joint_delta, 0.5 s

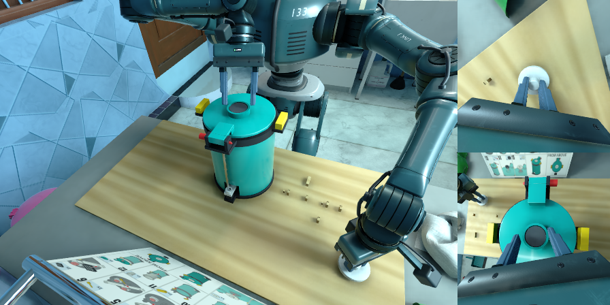R joints 112 21 -88 111 -93 85 77, 429 3 276, 44 12 -89, 26 -96 0, 56. L joints 92 34 -117 53 -72 71 60, 598 332 38, 0 0 -100, 70 -71 -1, 20. Torso joints 359. Base. Camera 874 213 583, -62 -36 -70, -42 90 -9

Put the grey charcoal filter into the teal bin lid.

R519599559553700599463503 L635514491667511564580481 B500500500
